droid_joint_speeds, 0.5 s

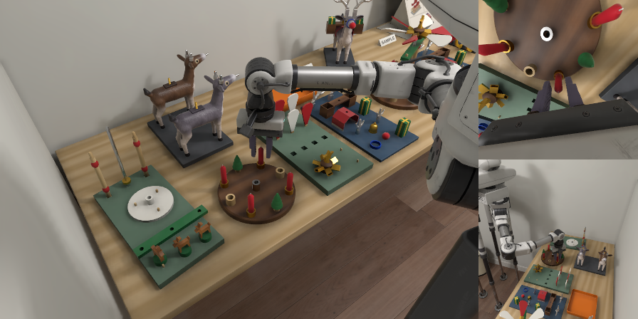R joints 42 76 -93 111 -104 93 -81, 685 110 70, 1 -2 -100, 51 86 -1, 28. Torso joints 672. Base. Camera 43 370 679, 71 -22 -67, -33 -94 -4

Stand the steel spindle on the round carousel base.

[-0.04, 0.10, 0.16, 0.02, 0.15, 0.12, 0.04, 0.80, 0.000, 0.000, 0.000, 0.000]
